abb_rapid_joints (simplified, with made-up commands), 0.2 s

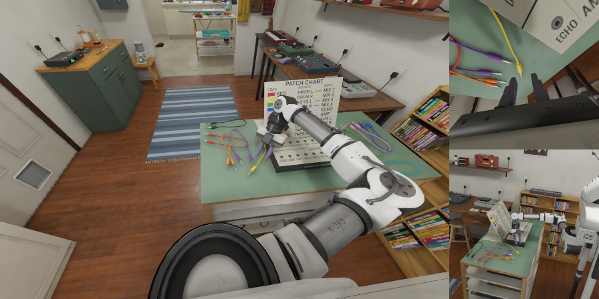R joints 79 92 -91 94 113 -100 63, 639 -224 846, -28 28 -92, -72 -69 1, 30. Torso joints 564. Base. Camera 248 -10 1353, 66 -8 -75, -12 -99 0
MoveAbsJ [78.9,92.4,-91.2,94.0,112.5,-100.1,62.8], v10, fine, tool0;
g_MoveTo 29.7;
Set_torso [563.7];
Set_base [0.0,0.0,0.0];

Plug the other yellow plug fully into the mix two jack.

MoveAbsJ [78.2,90.6,-91.9,91.7,113.8,-100.2,64.3], v80, fine, tool0;
Set_base [0.0,-0.2,0.0];
